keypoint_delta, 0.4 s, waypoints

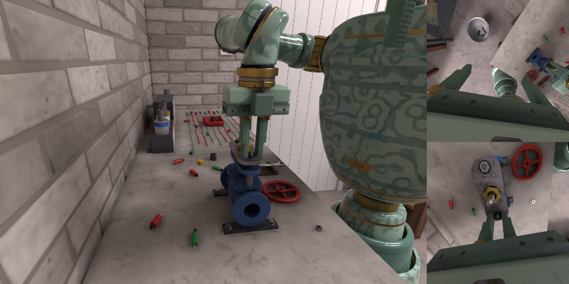R 74 165 398, 0 100 0, 99 0 15, 18. L 198 -22 174, 0 100 0, -48 0 87, 110. Base. Camera 334, 0 35 94, 100 0 0

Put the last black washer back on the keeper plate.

R500506500509500502491500499 L500500500 B500500500
